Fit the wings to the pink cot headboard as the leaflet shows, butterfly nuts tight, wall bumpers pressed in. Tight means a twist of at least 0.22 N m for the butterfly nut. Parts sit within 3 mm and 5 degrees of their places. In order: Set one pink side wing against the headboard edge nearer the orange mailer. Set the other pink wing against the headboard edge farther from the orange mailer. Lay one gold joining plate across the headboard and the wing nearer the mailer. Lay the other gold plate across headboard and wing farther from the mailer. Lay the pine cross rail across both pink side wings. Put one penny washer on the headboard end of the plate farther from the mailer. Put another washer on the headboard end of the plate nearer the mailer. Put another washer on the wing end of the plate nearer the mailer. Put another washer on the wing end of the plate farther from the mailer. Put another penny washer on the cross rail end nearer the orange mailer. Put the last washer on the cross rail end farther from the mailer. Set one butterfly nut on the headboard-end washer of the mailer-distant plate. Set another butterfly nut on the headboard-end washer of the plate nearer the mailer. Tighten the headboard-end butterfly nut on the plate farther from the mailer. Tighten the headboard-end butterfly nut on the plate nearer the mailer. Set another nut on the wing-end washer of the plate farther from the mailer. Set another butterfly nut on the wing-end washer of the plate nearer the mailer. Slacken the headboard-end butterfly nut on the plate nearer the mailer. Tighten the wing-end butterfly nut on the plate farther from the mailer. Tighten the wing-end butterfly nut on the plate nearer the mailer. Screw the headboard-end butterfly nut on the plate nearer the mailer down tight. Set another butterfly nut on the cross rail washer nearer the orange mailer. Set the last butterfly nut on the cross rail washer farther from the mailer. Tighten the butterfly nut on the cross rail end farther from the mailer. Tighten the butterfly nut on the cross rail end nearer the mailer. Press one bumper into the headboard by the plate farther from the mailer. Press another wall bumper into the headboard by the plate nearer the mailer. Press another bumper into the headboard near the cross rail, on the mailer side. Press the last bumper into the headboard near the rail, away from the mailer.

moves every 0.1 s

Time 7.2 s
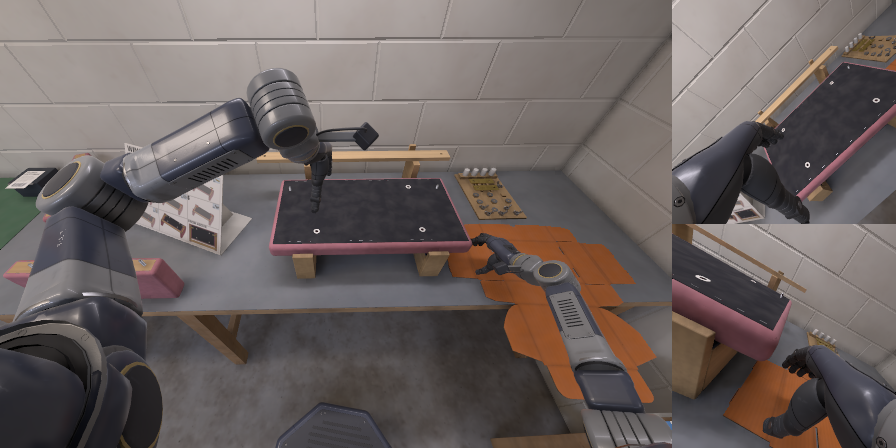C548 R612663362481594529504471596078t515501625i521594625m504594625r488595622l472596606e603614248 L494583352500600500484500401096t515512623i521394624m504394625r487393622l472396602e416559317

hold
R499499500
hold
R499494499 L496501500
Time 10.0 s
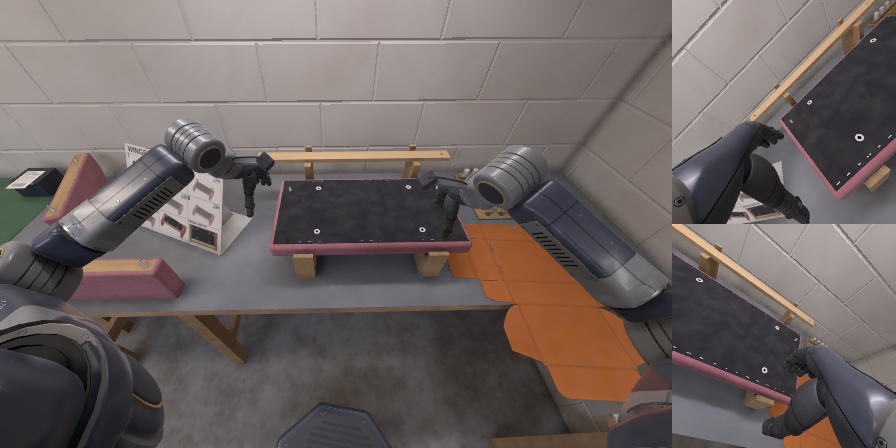C549 R563605350500600500516500599079t515500625i521594625m504594625r488595622l472596606e614582274 L453606370500600500484500401096t515512623i521394624m504394625r487393622l472396602e392577293

hold
hold
B500501500
L501499499 B499505501
B498510501
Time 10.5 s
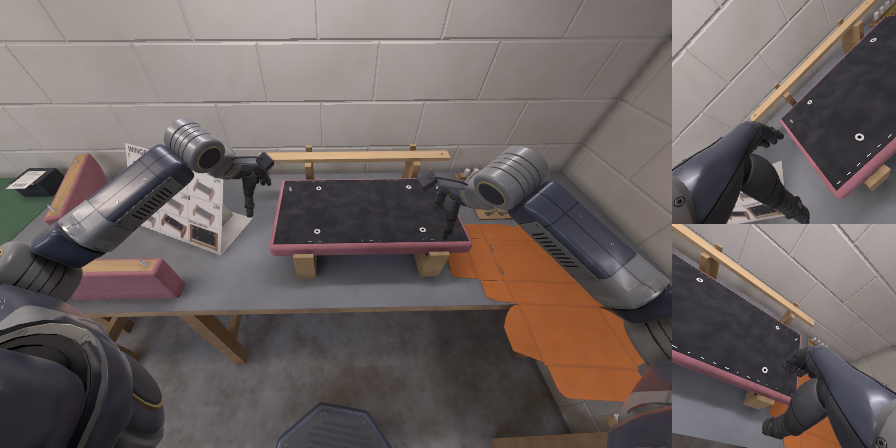C549 R563606350500600500516500599079t515500625i521594625m504594625r488595622l472596606e613582274 L452605370500600500484500401096t515512623i521394624m504394625r487393622l472396602e391577293

B498515502
B497520502
B496524503
B496528504
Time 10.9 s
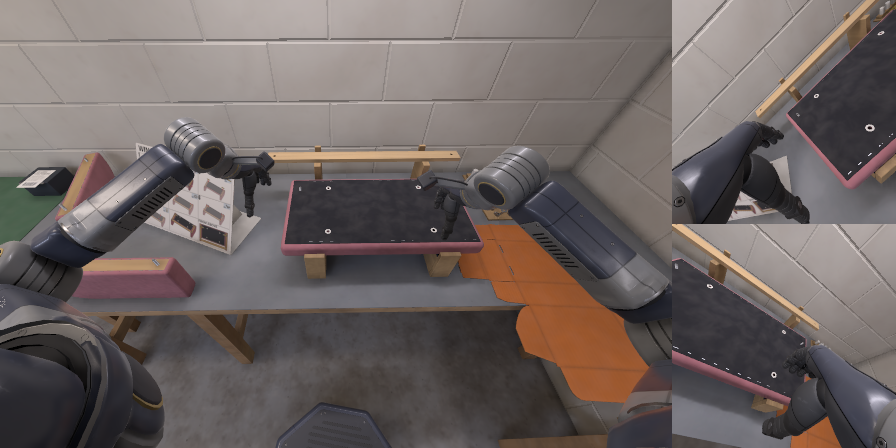C549 R563606350500600500516500599079t515500625i521594625m504594625r488595622l472596606e613582274 L453605370500600500484500401096t515512623i521394624m504394625r487393622l472396602e392577293

B495533504
B494537504
B494541505
B494545506
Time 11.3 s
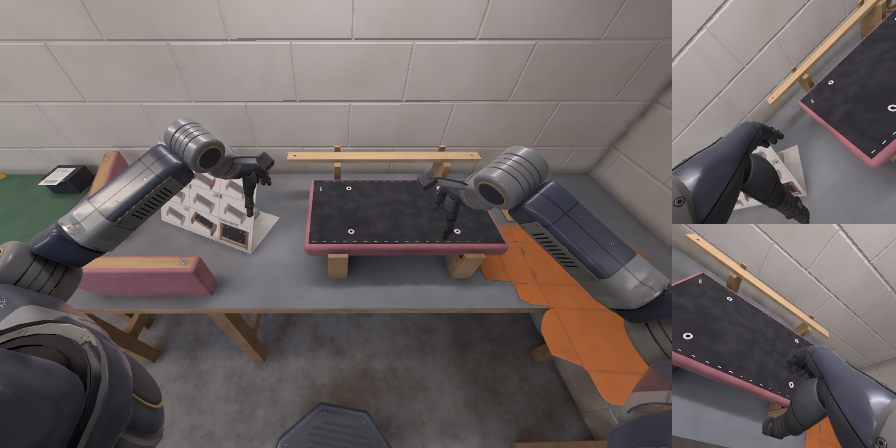C549 R563606350500600500516500599079t515500625i521594625m504594625r488595622l472596606e613582274 L452605370500600500484500401096t515512623i521394624m504394625r487393622l472396602e392577293

B493548506
L498500499 B492551506
B491554507
B491557508
